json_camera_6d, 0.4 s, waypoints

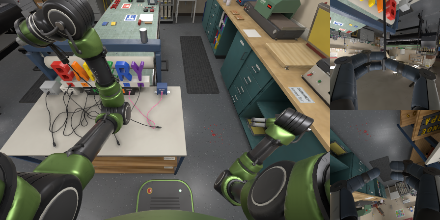R 485 74 661, -12 9 99, -98 -19 -10, 18, tips 0 -18 130, 12 17 130, -12 17 130. L -395 -240 408, -61 -33 72, -74 55 -38, 2, tips 0 8 125, 12 -10 130, -12 -11 130. Base. Head 0 55. Camera 740, 0 -57 -82
{"right": {"position": [0.485, 0.074, 0.661], "rotation": [-0.184, 0.977, -0.110, -0.976, -0.195, -0.096], "gripper": 0.018, "thumb": [0.000, -0.018, 0.130], "index": [0.012, 0.017, 0.130], "middle": [-0.012, 0.017, 0.130]}, "left": {"position": [-0.395, -0.240, 0.408], "rotation": [0.273, 0.767, 0.581, -0.740, 0.553, -0.383], "gripper": 0.002, "thumb": [0.000, 0.008, 0.125], "index": [0.012, -0.010, 0.130], "middle": [-0.012, -0.011, 0.130]}, "base": [0.000, 0.000, 0.000], "head": [-0.001, 0.960]}

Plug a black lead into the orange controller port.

{"right": {"position": [0.486, 0.074, 0.661], "rotation": [-0.184, 0.977, -0.110, -0.976, -0.195, -0.095], "gripper": 0.018, "thumb": [0.000, -0.017, 0.129], "index": [0.012, 0.018, 0.130], "middle": [-0.012, 0.018, 0.130]}, "left": {"position": [-0.401, -0.239, 0.408], "rotation": [0.276, 0.764, 0.584, -0.729, 0.562, -0.390], "gripper": 0.000, "thumb": [0.000, -0.008, 0.114], "index": [0.012, 0.005, 0.120], "middle": [-0.012, 0.006, 0.119]}, "base": [0.000, 0.001, 0.000], "head": [-0.001, 0.960]}
